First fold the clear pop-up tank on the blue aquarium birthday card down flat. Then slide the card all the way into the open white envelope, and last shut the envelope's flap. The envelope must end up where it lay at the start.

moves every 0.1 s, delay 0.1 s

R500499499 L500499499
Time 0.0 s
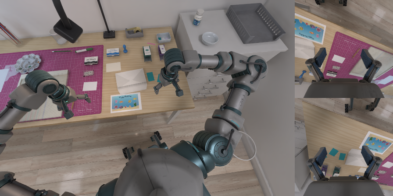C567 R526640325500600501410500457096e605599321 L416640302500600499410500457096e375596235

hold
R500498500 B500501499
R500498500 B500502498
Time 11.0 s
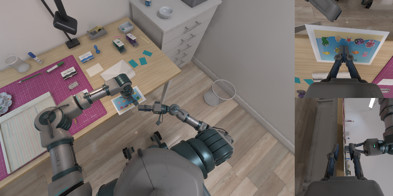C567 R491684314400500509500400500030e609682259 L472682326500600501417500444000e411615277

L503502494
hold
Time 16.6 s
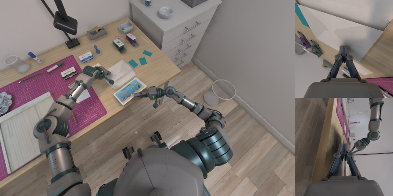C567 R484674332401513497487402515001e603677287 L433681378513581557434550443000e404625271

R490496529496500496500
R486503521
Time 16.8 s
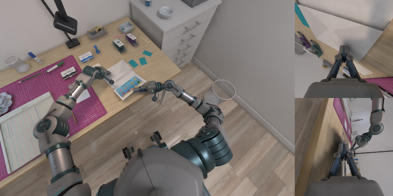C567 R483671341402518496481404522001e600674294 L433681378513581557434550443000e404625271

R489503511
hold
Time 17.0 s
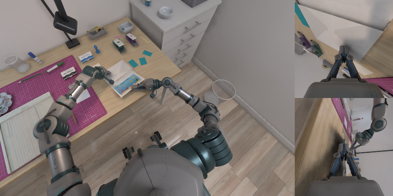C567 R480673345402518496481404523001e596675297 L433681378513581557435550443000e404625271

hold
hold
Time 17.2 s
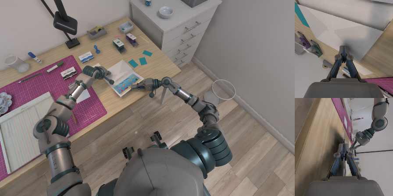C567 R480673346402518496481404522001e595675298 L433681378513581557435550443000e404625271

R500502501502501501500
R499505503504502503500
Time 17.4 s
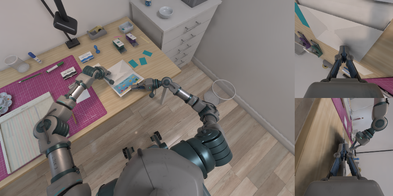C567 R480673346402518496481404522001e595675298 L433681378513581557434550443000e404625271

R496505504
R493503505
